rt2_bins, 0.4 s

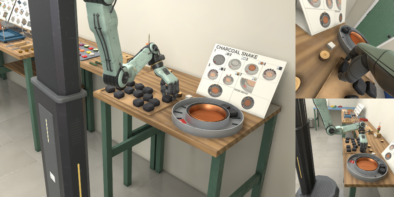R 539 68 32, 0 0 -100, 20 -98 0, 26, tips 20 25 149, 20 87 150, 8 53 88, -13 49 78. Base. Camera -647 -1196 836, 57 70 -43, 78 -63 3

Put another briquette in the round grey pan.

0 128 127 138 128 128 128 233 128 130 128 128 127 128 128 128 125 128 128 126 128 128 128
